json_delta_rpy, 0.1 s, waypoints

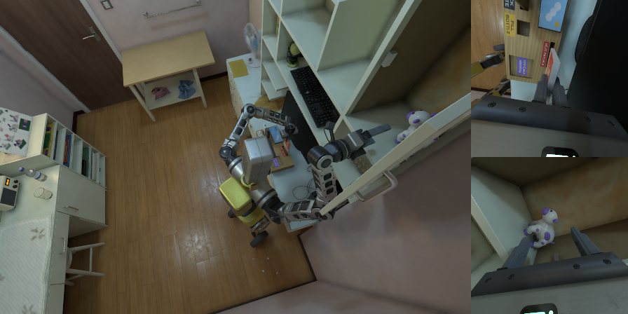R 350 -284 994, 96 -29 0, -2 -6 100, 82. L 511 151 232, 1 -3 -100, 92 -39 3, 11. Base. Camera -207 -332 1632, 22 39 -89, 79 -61 -8

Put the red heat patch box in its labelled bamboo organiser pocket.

{"right": {"position": {"x": 22.2, "y": -36.1, "z": -19.0}, "rotation": {"roll": -1.0, "pitch": 5.3, "yaw": -5.6}}, "left": {"position": {"x": 6.9, "y": 2.1, "z": -36.0}, "rotation": {"roll": 1.7, "pitch": 0.6, "yaw": 1.0}, "grip": 0.08}}
